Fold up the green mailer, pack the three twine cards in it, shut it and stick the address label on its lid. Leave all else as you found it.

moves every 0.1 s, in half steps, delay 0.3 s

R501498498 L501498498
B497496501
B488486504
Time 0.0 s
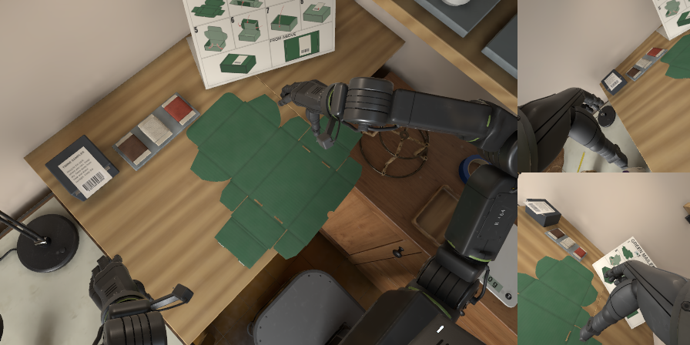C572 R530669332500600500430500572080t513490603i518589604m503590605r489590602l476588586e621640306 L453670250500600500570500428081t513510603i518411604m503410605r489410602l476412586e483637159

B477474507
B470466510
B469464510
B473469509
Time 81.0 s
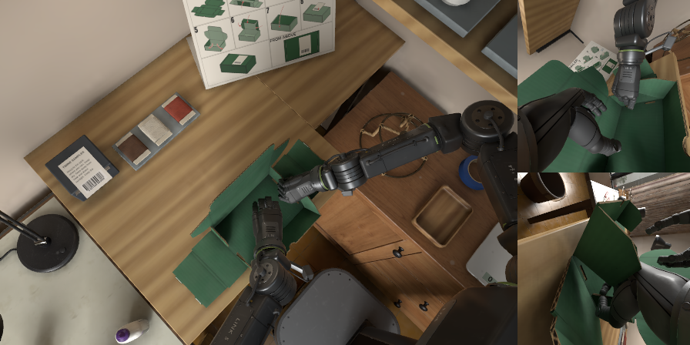C572 R529732312459579545429503430000t512530591i516541591m506538551r492536547l481535543e630669327 L518710286494595529495529404052t513493605i518428605m503428605r489427602l477426592e483665185

L537436558543450499500
L539442578545450499500e543568597
L530458594540458500500e550552608
L507478606526474501500e545524598
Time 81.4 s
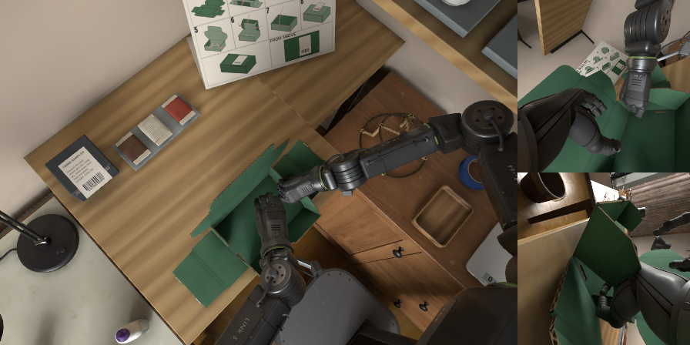C572 R529732312459579545429503430000t512530591i516541591m506538551r492536547l481535543e630669327 L520703290489591540510541410052t513493605i518428605m503428605r489427602l477426592e486672190

L479494611
L446514604504496501500
L433524585
Rt508521486i504484486 L446522551
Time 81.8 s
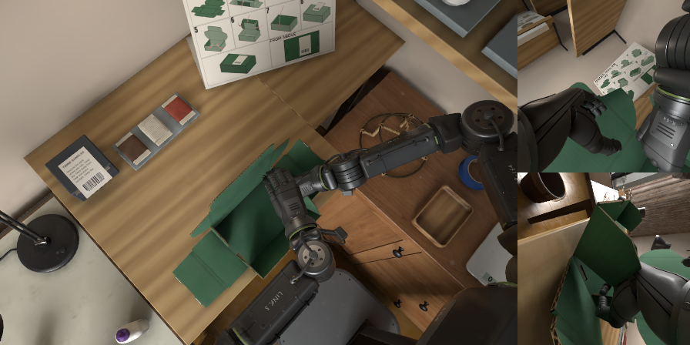C572 R529732312459579545429503430000t512530591i516541591m506538551r492536547l481535543e630669327 L524697305479582553529557423053t513493605i518428605m503428605r489427602l477426592e492678204

L475508511498504499500
L502488452491516498500e468472457
L512474403484530497500r499497500e447450421
L509474372478540495500r499497500e435432388
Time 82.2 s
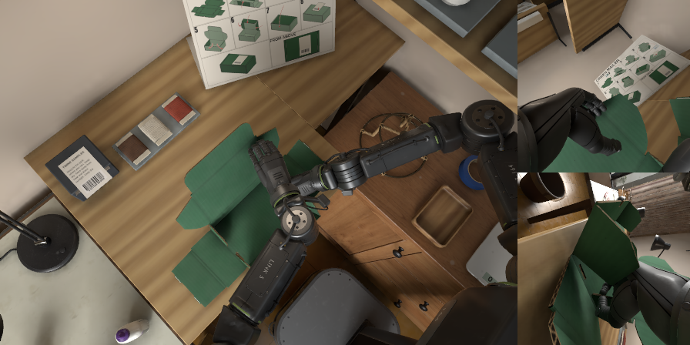C572 R529732312459579545429503430000t512530591i516542591m505538552r492536547l481535543e630669327 L514700321478581554530558425053t513493605i518428605m503428605r490430602l477426592e496679211

L497484358479546490500
R500504500 L483502357494550482500r500499500
L469518361512550471500r500501500
L457532377523544457500
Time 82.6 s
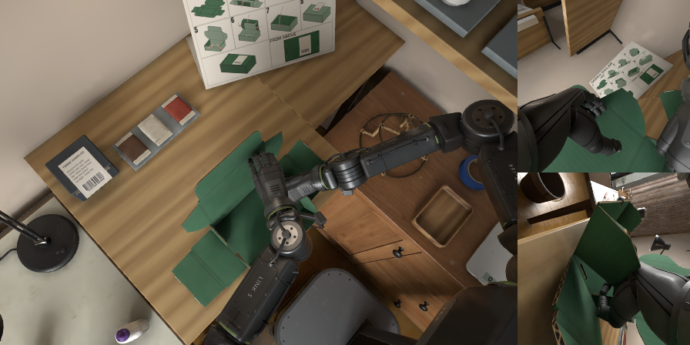C572 R529732312459579545429503430000t512530591i516541591m506538552r492536547l481535543e630669327 L516697305488586550517551416053t513493605i518428605m503428605r489426602l477426592e486670195

L449536399527532444500
Rt509521485 L449536430524512431500
L454530456518496421500
L461530475510484417500
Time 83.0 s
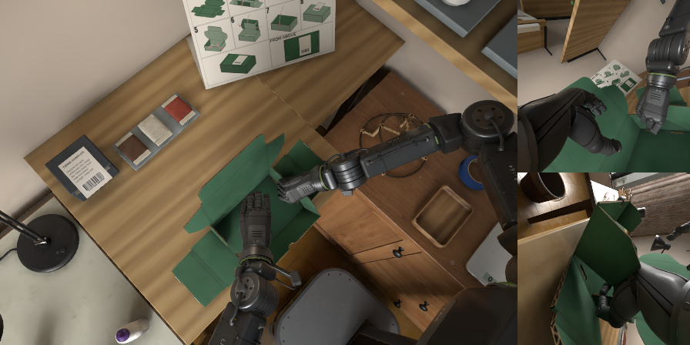C572 R529732312459579545429503430000t512530591i516541591m506538552r492536547l481535543e630669327 L512700283518582554503555416053t513493605i518428605m503428605r489427602l477426592e484667166

L469528487503480416500
L473526495496476418500
L476524503492476420500
L477522509489474420500
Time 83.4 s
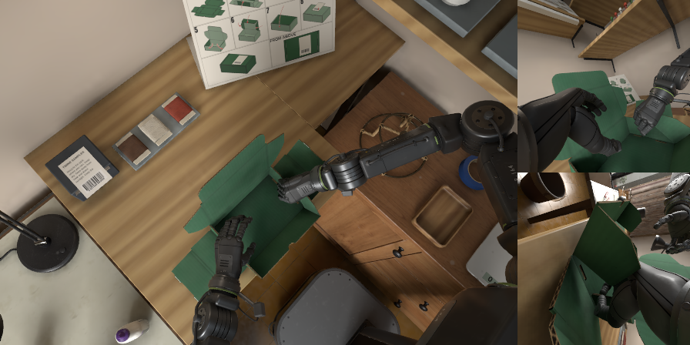C572 R529732312459579545429503430000t514530591i516541591m506538552r492536547l481535543e630669327 L505704276550560563530556423053t513493605i518428605m503428605r489427602l477426592e485670160

L480520512490476428500
L488512508493484452500
hold
hold
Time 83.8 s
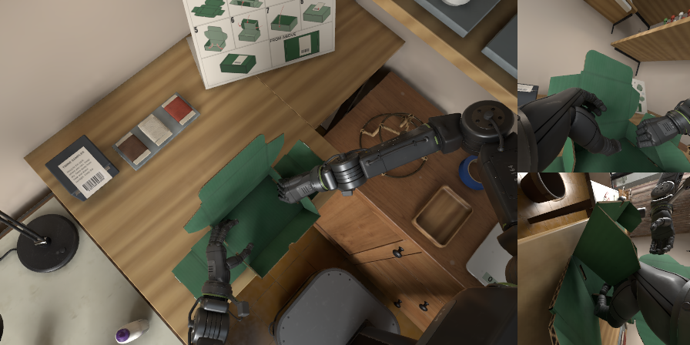C572 R529732312459579545429503430000t514530591i516541591m506538552r492536547l481535543e630669327 L500708276564534569563528428053t513493605i518428605m503428605r489427602l477426592e487676160

hold
L503500500
hold
hold
